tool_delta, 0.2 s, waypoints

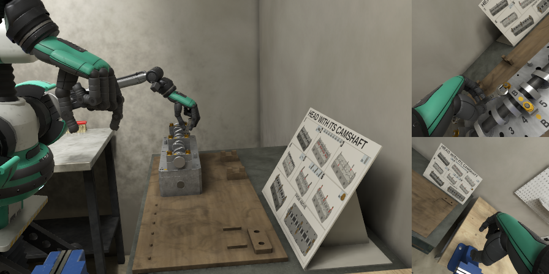R -181 126 588, 0 100 0, 100 0 7, 30, tips 15 16 125, 15 78 126, 6 44 74, -10 40 66, -22 39 59. L -83 327 1386, 2 100 5, -100 2 8, 8, tips 14 -35 124, 23 -58 125, 5 -58 125, -10 -43 56, -22 -42 51. Base. Camera 1341, -1 26 97, 100 5 0

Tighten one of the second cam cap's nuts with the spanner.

R500500499500500500501t500500500m500500500r500500500l500500500 L502486500502500523492t502477491i499510496m500512494r500501500l500500500 B500500500
